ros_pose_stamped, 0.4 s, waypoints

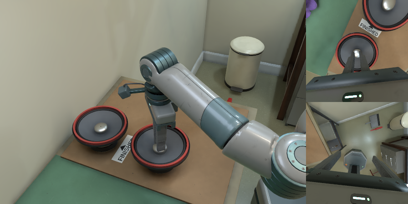R 521 30 351, 0 0 -100, 0 -100 0, 128. L 372 691 90, 0 0 -100, 89 -46 0, 18. Base. Camera -42 1068 729, 57 -49 -65, -67 -74 -2
right_pose: {position: {x: 0.5206, y: 0.0299, z: 0.3511}, orientation: {x: 1.000, y: 0.000, z: -0.001, w: 0.000}}
right_gripper: {position: 0.1280}
left_pose: {position: {x: 0.3720, y: 0.6906, z: 0.0896}, orientation: {x: -0.855, y: -0.518, z: 0.000, w: 0.002}}
left_gripper: {position: 0.0182}
base: {forward: 0.0000, left: 0.0000, turn_left: 0.000}

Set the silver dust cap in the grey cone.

right_pose: {position: {x: 0.5217, y: 0.0314, z: 0.3507}, orientation: {x: 1.000, y: 0.000, z: -0.001, w: 0.001}}
left_pose: {position: {x: 0.3705, y: 0.6890, z: 0.1326}, orientation: {x: -0.855, y: -0.519, z: -0.001, w: -0.002}}
left_gripper: {position: 0.0730}
base: {forward: -0.0001, left: 0.0001, turn_left: 0.000}
